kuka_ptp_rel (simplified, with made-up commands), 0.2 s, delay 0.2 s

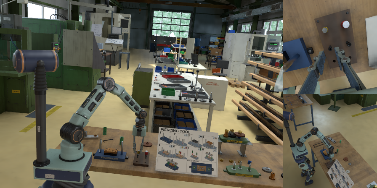R joints 35 37 -17 99 14 46 -58, 366 -380 78, -1 0 -100, -2 -100 0, 32. Torso joints 399. Base. Camera -1326 -420 906, 97 3 -23, 5 -100 8

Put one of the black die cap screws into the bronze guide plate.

PTP_REL {A1 0.34, A2 0.35, A3 0.29, A4 -0.26, A5 0.27, A6 -0.09, A7 -0.26}
